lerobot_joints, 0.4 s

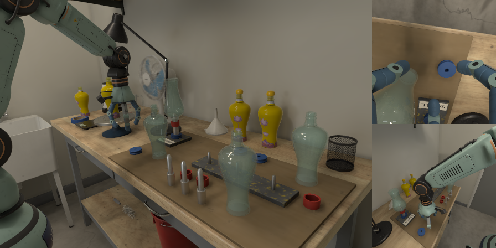R joints -23 12 107 -3 55 -51, 402 166 156, -1 -1 -100, 24 97 -1, 73, tips 0 -46 147, 38 22 146, -38 22 146. Torso joints 288. Base. Camera 123 -752 419, 49 82 -29, 84 -53 -7
{"j1.pos": -22.7, "j2.pos": 11.8, "j3.pos": 107.3, "j4.pos": -3.5, "j5.pos": 54.9, "j6.pos": -51.4, "grip.pos": 52, "thumb_x.pos": 0.0, "thumb_y.pos": -45.9, "thumb_z.pos": 146.5, "index_x.pos": 38.1, "index_y.pos": 21.8, "index_z.pos": 146.5, "middle_x.pos": -38.1, "middle_y.pos": 21.9, "middle_z.pos": 146.5, "t1.pos": 287.9, "forward.pos": 0.0, "left.pos": 0.0, "turn_left.pos": 0.0}

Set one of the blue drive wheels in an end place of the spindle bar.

{"j1.pos": -25.2, "j2.pos": 20.9, "j3.pos": 102.8, "j4.pos": -4.2, "j5.pos": 50.1, "j6.pos": -42.1, "grip.pos": 50, "thumb_x.pos": 0.0, "thumb_y.pos": -43.6, "thumb_z.pos": 146.4, "index_x.pos": 37.9, "index_y.pos": 22.3, "index_z.pos": 146.8, "middle_x.pos": -37.9, "middle_y.pos": 21.8, "middle_z.pos": 146.8, "t1.pos": 287.9, "forward.pos": 0.0, "left.pos": 0.0, "turn_left.pos": 0.0}
